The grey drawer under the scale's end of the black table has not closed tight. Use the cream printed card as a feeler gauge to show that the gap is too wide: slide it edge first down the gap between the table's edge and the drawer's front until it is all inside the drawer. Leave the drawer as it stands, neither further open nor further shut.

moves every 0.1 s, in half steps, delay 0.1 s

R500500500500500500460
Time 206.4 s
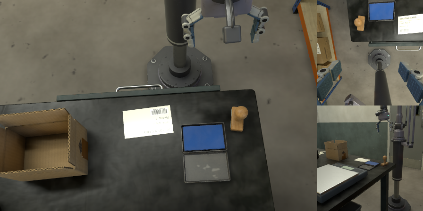C570 R526626326508599491400508502106

R487510496496504503460
R470526490488510504460
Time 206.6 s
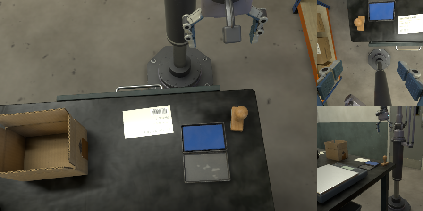C570 R526626326508599491400508502095

R449544484483514507460
R432560478481518507477
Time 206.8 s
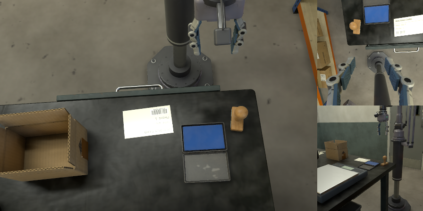C570 R522630325506599485400506506058

R423570475481520509500
R421574476481520509500
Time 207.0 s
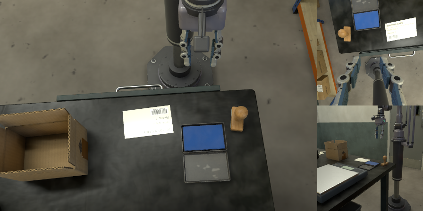C570 R514637322502598478401504513040

R426576477479518509500
R428578479479518509500
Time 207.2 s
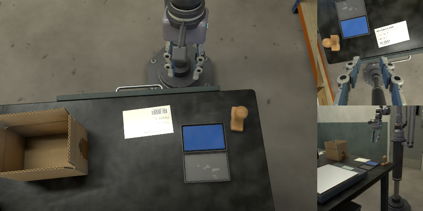C570 R506645320497596471402502519040

R438572481481518509500
R451562485483516509500
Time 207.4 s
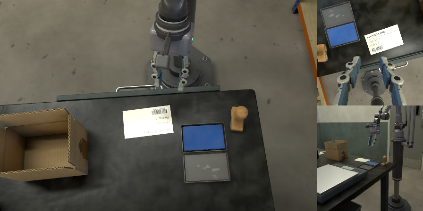C570 R498654318491593464403501526040

R470540490489512506500
R487516496494506503500
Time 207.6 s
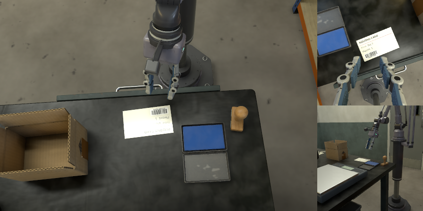C570 R494660316487590459405500531040

hold
hold
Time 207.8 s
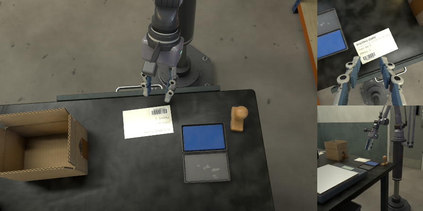C570 R493661316486590458405500533040

R500502498
R494512485
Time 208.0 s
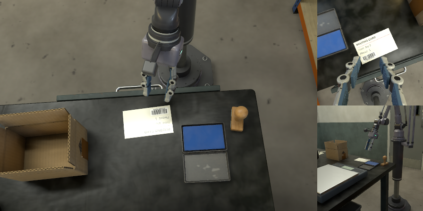C570 R493660316486590458405500532040

R483524468
R475534455502502500500
